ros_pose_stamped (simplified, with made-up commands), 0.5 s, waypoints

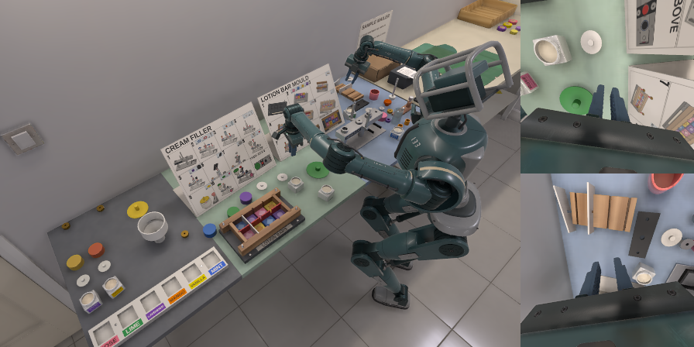R 435 -521 142, 22 -5 -97, -95 21 -23, 25. L 568 43 94, -1 0 -100, 65 -76 0, 13. Base. Camera 283 1017 1056, 28 -62 -73, -93 -37 -5
right_pose: {position: {x: 0.4346, y: -0.5205, z: 0.1422}, orientation: {x: -0.623, y: 0.774, z: -0.090, w: 0.072}}
right_gripper: {position: 0.0249}
left_pose: {position: {x: 0.5682, y: 0.0425, z: 0.0939}, orientation: {x: 0.938, y: 0.347, z: -0.004, w: 0.001}}
left_gripper: {position: 0.0129}
base: {forward: 0.0000, left: 0.0000, turn_left: 0.000}

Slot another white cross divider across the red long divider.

right_pose: {position: {x: 0.4836, y: -0.6103, z: 0.1222}, orientation: {x: -0.589, y: 0.795, z: -0.118, w: 0.088}}
left_pose: {position: {x: 0.5682, y: 0.0426, z: 0.0938}, orientation: {x: 0.938, y: 0.347, z: -0.004, w: 0.001}}
base: {forward: -0.0001, left: 0.0001, turn_left: 0.000}
